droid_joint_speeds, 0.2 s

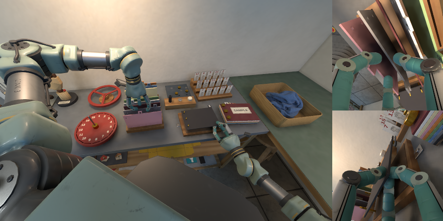R joints 37 31 -74 81 -114 -25 1, 586 -22 47, 69 72 2, -8 10 -99, 0, tips 0 -10 145, 6 3 145, -4 5 145. L joints 104 66 -111 116 -118 97 56, 419 356 164, 0 0 -100, 80 60 -1, 37, tips 0 19 147, 17 -10 146, -37 -20 152. Torso joints 352. Base. Head 28 48. Camera 97 39 624, 58 31 -75, 46 -89 0

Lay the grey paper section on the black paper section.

[0.00, -0.01, 0.00, -0.01, 0.00, 0.00, 0.00, 0.76, 0.000, 0.000, 0.000, 0.000, 0.000, 0.000, 0.000, 0.000, 0.000, 0.12, 0.00, 0.04, -0.01, 0.04, 0.16, -0.10, 0.82, 0.000, 0.000, 0.000, 0.000, 0.000, 0.000, 0.045, 0.022, -0.016, 0.000, 0.000, 0.000, 0.00, 0.00, 0.00]
